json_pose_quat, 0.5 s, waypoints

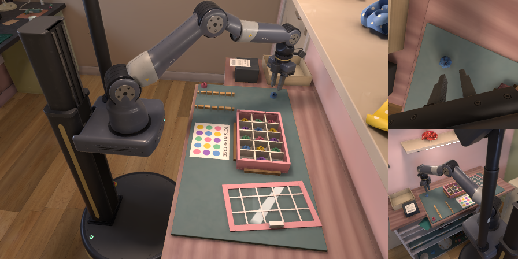R 639 268 85, 0 0 -100, 63 -78 0, 27. Base. Camera 391 -794 734, -8 75 -66, 99 10 0
{"arm": {"position": [0.639, 0.268, 0.085], "rotation": [0.001, 0.942, 0.335, -0.002], "gripper": 0.027}, "base": [0.000, 0.000, 0.000]}

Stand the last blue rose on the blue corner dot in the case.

{"arm": {"position": [0.641, 0.291, 0.062], "rotation": [0.002, 0.925, 0.380, 0.000]}}
